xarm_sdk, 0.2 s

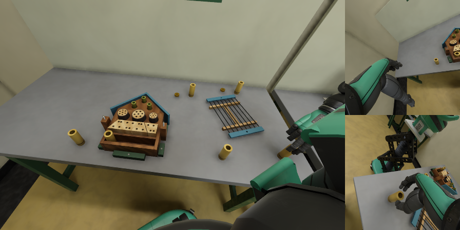R 119 -563 85, 1 0 -100, -10 99 0, 36, tips 15 22 124, 24 73 125, 6 73 125, -10 40 66, -21 39 59. L 410 330 397, 0 0 -100, -99 16 0, 96, tips 15 12 123, 21 -106 124, 4 -106 125, -13 -107 122, -28 -104 102. Base. Head -28 43. Camera 114 -39 506, 58 -34 -74, -46 -88 4
right.set_servo_cartesian([119.3, -563.2, 85.2, -180.0, 0.4, -174.0])
right.set_gripper_position(316)
right.move_thumb(15.4, 22.2, 124.0)
right.move_index(23.6, 73.0, 125.2)
right.move_middle(6.5, 72.9, 125.0)
right.move_ring(-10.1, 39.7, 65.8)
right.move_little(-21.3, 38.8, 59.1)
left.set_servo_cartesian([409.5, 330.5, 396.5, -179.8, -0.1, -99.4])
left.set_gripper_position(850)
left.move_thumb(15.1, 12.0, 123.1)
left.move_index(21.1, -105.7, 124.2)
left.move_middle(4.0, -106.2, 125.3)
left.move_ring(-12.5, -106.9, 121.5)
left.move_little(-28.1, -104.4, 102.2)
base.move(0.0, 0.0, 0.0)
head.move(-27.8, 43.0)

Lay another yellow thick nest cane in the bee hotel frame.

right.set_servo_cartesian([119.4, -563.3, 75.9, -179.9, 0.4, -174.0])
right.set_gripper_position(319)
right.move_thumb(15.4, 21.2, 124.8)
right.move_index(23.6, 73.2, 125.1)
right.move_middle(6.5, 72.6, 125.1)
right.move_ring(-10.2, 39.5, 66.0)
right.move_little(-21.3, 39.1, 60.0)
left.set_servo_cartesian([409.6, 330.8, 396.4, -179.8, -0.1, -99.4])
base.move(0.0, -0.1, 0.0)
